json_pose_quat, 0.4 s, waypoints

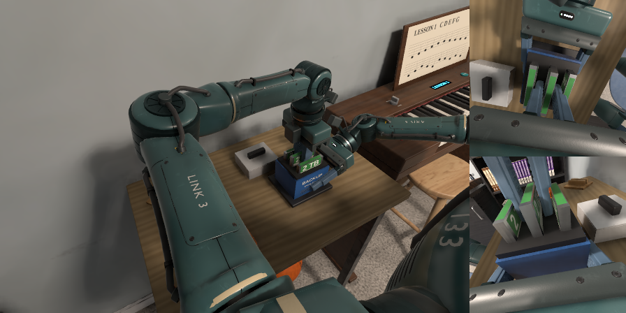R 474 -19 39, -17 92 -34, 98 18 0, 88. L 472 -8 104, 2 -3 -100, -98 -18 -1, 17. Base. Camera 60 250 553, 72 -15 -68, -28 -96 -8
{"right": {"position": [0.474, -0.019, 0.039], "rotation": [0.442, -0.525, -0.629, -0.366], "gripper": 0.088}, "left": {"position": [0.472, -0.008, 0.104], "rotation": [0.007, 0.769, -0.639, 0.018], "gripper": 0.017}, "base": [0.000, 0.000, 0.000]}

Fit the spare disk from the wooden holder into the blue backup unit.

{"right": {"gripper": 0.078}, "left": {"position": [0.471, -0.011, 0.115], "rotation": [0.001, 0.769, -0.639, 0.007]}}
